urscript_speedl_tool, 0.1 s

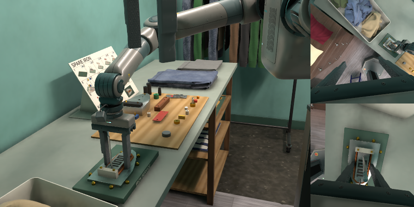R -144 521 858, 0 100 -1, -93 0 37, 60. L -15 96 526, 0 100 0, -41 0 91, 128. Base. Camera 565, -2 35 94, 100 4 0

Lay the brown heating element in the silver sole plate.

speedl(in_tool([0.007, -0.005, -0.001, 0.00, 0.00, 0.00]), a=5) # right
rq_move(154) # right
speedl(in_tool([0.000, 0.000, 0.000, 0.00, 0.00, 0.00]), a=5) # left
rq_move(0) # left
set_base([0.000, 0.000, 0.00])
